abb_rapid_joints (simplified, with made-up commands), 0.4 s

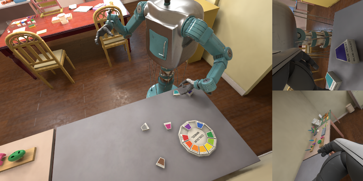R joints 21 37 4 139 56 -65 100, 465 -175 406, 32 94 -14, 92 -34 -20, 96, tips 15 -12 123, 21 106 124, 4 106 125. L joints -41 23 37 123 92 -97 -150, 172 316 63, 52 -35 -78, 56 83 0, 39, tips 15 -10 124, 15 -84 125, 7 -44 74. Torso joints 333. Base. Camera 733 652 867, -29 -54 -79, -80 59 -11
T_ROB_R: MoveAbsJ [21.3,37.4,4.4,138.9,55.5,-64.7,99.9], v10, fine, tool0;
T_ROB_R: g_MoveTo 96.0;
T_ROB_R: Set_thumb [15.0,-12.0,123.1];
T_ROB_R: Set_index [21.2,105.6,124.3];
T_ROB_R: Set_middle [4.0,106.3,125.3];
T_ROB_L: MoveAbsJ [-40.6,22.5,37.4,122.6,91.6,-97.1,-149.8], v10, fine, tool0;
T_ROB_L: g_MoveTo 39.0;
T_ROB_L: Set_thumb [14.8,-9.7,124.4];
T_ROB_L: Set_index [14.7,-83.7,125.3];
T_ROB_L: Set_middle [6.7,-43.7,74.1];
Set_torso [333.1];
Set_base [0.0,0.0,0.0];

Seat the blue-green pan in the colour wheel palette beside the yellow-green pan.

T_ROB_L: MoveAbsJ [-40.4,22.6,36.3,122.3,91.3,-97.2,-150.7], v20, fine, tool0;
T_ROB_L: Set_thumb [14.9,-9.4,124.4];
T_ROB_L: Set_index [14.8,-83.0,125.3];
T_ROB_L: Set_middle [6.7,-43.5,73.7];
Set_base [0.1,0.0,0.0];
